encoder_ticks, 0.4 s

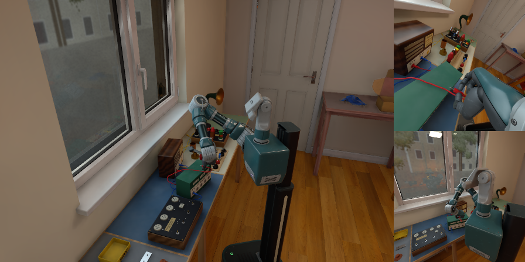R joints 126 29 -125 136 -64 100 34, 309 -176 172, 15 -18 -97, -49 -87 9, 0, tips 18 35 106, 19 54 108, 6 45 62, -10 43 56, -22 42 51. Torso joints 625. Base. Camera 613 1136 1084, -17 -88 -45, -98 20 -1
3480,2376,627,3595,1317,3187,2435,0,18,35,106,19,54,108,6,45,62,-10,43,56,-22,42,51,625,0,0,2048

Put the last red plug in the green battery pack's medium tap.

3351,2329,589,3662,1268,3041,2699,0,20,52,96,23,35,94,6,44,63,-11,43,55,-21,41,51,625,0,0,2048
